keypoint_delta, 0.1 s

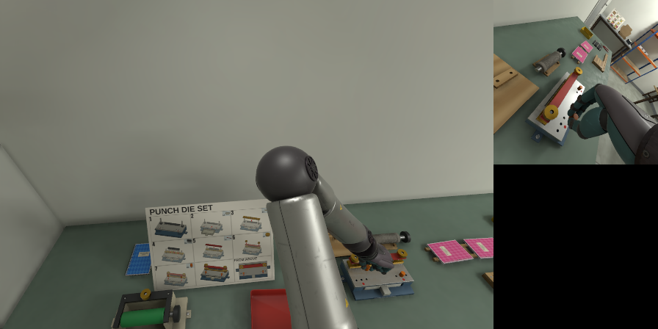R 392 725 405, 1 100 0, 98 -1 18, 3, tips 16 37 124, 24 52 125, 5 57 126, -10 43 56, -22 42 51. Base. Camera 846, 0 61 79, 100 0 0

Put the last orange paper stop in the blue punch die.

R500533494504499501495499500t499510497i499498499m500492496r500501500l500500500 B500500500
